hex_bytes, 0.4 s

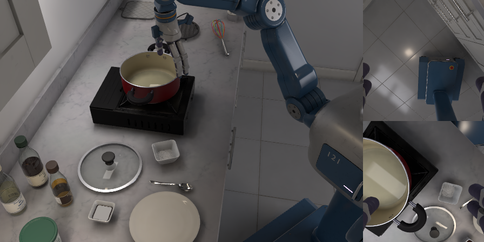R -32 634 907, 7 100 4, 54 -1 -84, 112, tips 0 -65 146, 12 64 147, -12 64 147. L 277 697 241, 0 100 0, -56 0 83, 126, tips 0 75 145, 12 -74 147, -12 -74 147. Camera 935, 0 70 71, 100 0 0

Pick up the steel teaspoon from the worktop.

6808E18B3777861C855188008697FE80073C7FE80073C7FE800800800800800800000800800800800800800800800800
